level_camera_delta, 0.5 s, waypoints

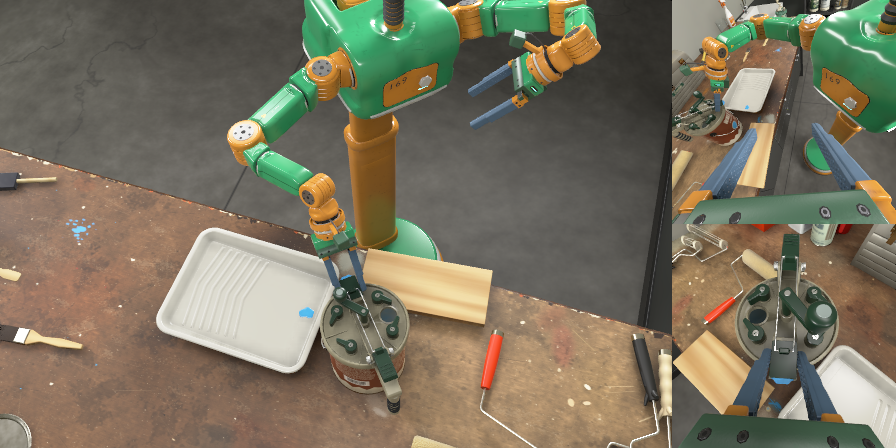R -63 1273 612, 23 83 -51, -94 6 -33, 37. L 200 1071 904, -74 67 -1, 6 8 99, 80. Camera 1492, -6 85 51, 100 7 0

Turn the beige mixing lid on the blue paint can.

R537500511501542497490 L501500501500500500500
